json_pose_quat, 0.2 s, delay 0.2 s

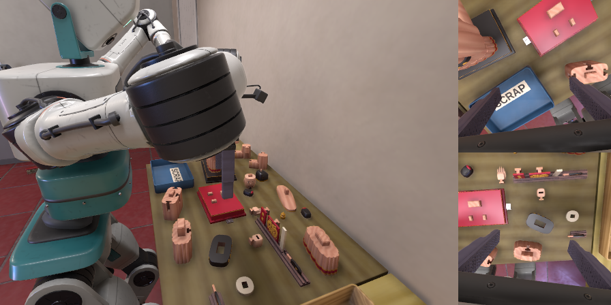R 360 -200 223, 0 0 -100, -19 -98 0, 128. L 320 121 163, 0 0 -100, -41 -91 0, 128. Base. Camera 199 -684 518, 31 86 -41, 94 -33 1
{"right": {"position": [0.360, -0.200, 0.223], "rotation": [0.001, 0.995, -0.096, 0.001], "gripper": 0.128}, "left": {"position": [0.320, 0.121, 0.163], "rotation": [0.001, -0.978, 0.208, -0.001], "gripper": 0.128}, "base": [0.000, 0.000, 0.000]}

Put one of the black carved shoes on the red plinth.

{"right": {"position": [0.376, -0.198, 0.215], "rotation": [0.000, 0.995, -0.096, 0.005], "gripper": 0.088}, "left": {"position": [0.320, 0.120, 0.163]}}
